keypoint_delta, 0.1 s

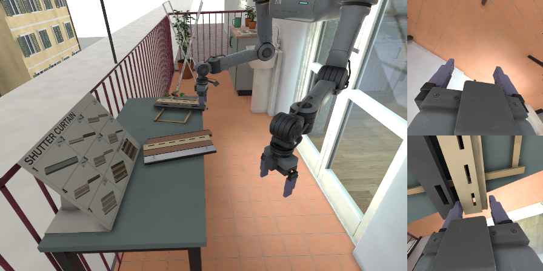R -21 612 1317, 0 100 0, 21 0 98, 63. L 217 548 559, 0 100 0, -50 0 87, 94. Base. Camera 639, -2 54 84, 100 3 0

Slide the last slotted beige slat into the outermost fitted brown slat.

R500500500509501539491501461 L500500500 B500500500
